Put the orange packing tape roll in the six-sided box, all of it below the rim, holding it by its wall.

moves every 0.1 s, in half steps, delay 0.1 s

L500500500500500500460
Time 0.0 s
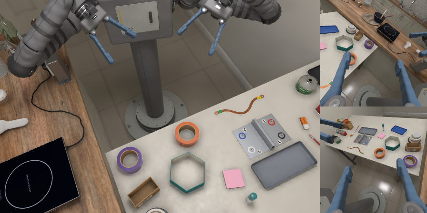C561 R452676415565564460443507418124e350684409 L517676416441553439421477556124e607701483

L501510493502498499460
L501526482503496497460
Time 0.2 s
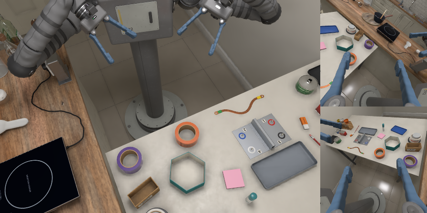C561 R452676415565564460443507418124e350684409 L517676416441553439421477556124e607701483

L501548464506492495460
L502570448507488492462
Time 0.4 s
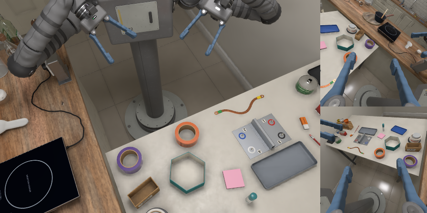C561 R452676415565564460443507418124e350684409 L517678415442554439420477555085e607701483

L505590434511484490500
L505604425512482488500
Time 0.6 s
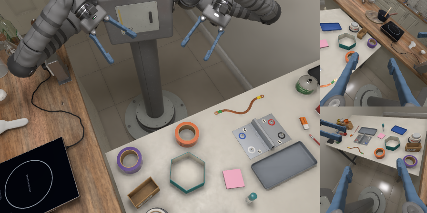C561 R452676415565564460443507418124e350683409 L517683411445557439418477552084e607701483

L505612421514478487500
L504616419515478484500
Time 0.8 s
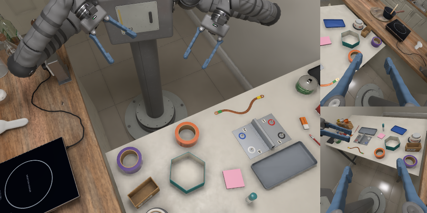C561 R452676415565564460443507418124e350683409 L517691405450560438415478548059e607702481

L504618419515476484500
L505620421515476484500
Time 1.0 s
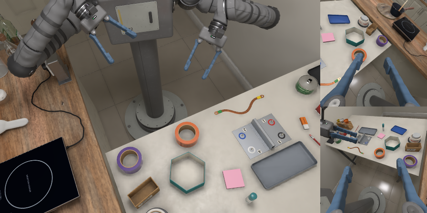C561 R452676415565564460443507418124e350683409 L518701398456565438411479542059e606704478

L506622422517474483500
L506622422517472483500
